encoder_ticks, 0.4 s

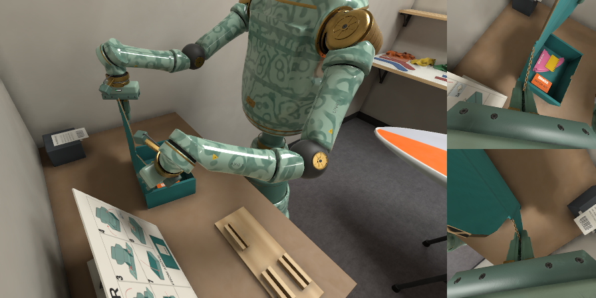R joints 56 -6 -15 53 59 -131 -9, 579 -116 971, -1 4 -100, 96 -28 -2, 2. L joints 36 29 -25 82 90 -91 -17, 549 200 953, 27 -53 -80, -88 -47 1, 2. Torso joints 423. Base. Camera 585 665 1422, -36 -69 -62, -91 40 8
2682,1979,1873,2646,2717,556,1948,2,2457,2377,1764,2986,3072,1017,1850,2,423,0,0,2048

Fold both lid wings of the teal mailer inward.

2637,1945,1918,2716,2685,493,2178,0,2373,2376,1771,3141,2888,1072,2115,0,423,0,0,2048
